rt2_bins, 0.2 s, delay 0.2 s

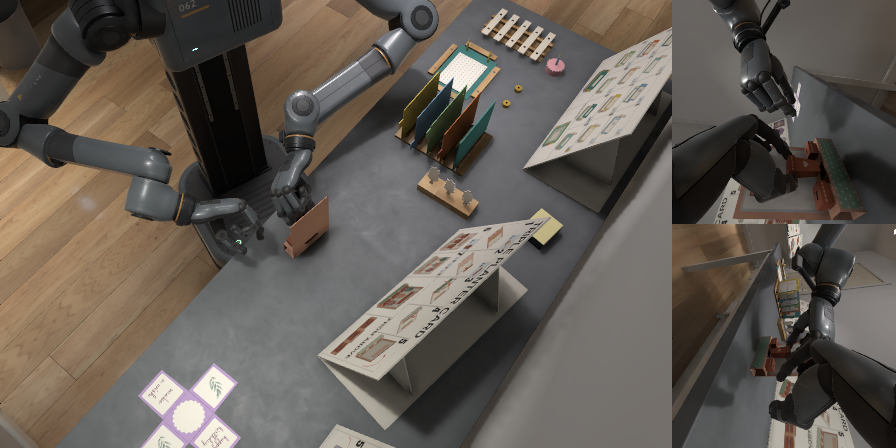R 509 -167 83, 71 19 -68, -7 98 20, 15, tips 17 24 124, 25 68 125, 6 44 75, -13 41 66. L 521 -50 89, 74 3 -67, -28 92 -27, 10, tips 17 -28 124, 25 -64 125, 6 -44 67, -13 -41 60. Camera 1075 -305 1195, -40 24 -88, 52 85 0

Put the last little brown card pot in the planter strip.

0 128 128 128 128 128 128 214 128 128 128 128 128 128 128 128 128 128 128 128 128 128 120 128 128 128 255 128 128 128 128 128 128 128 128 128 128 128 128
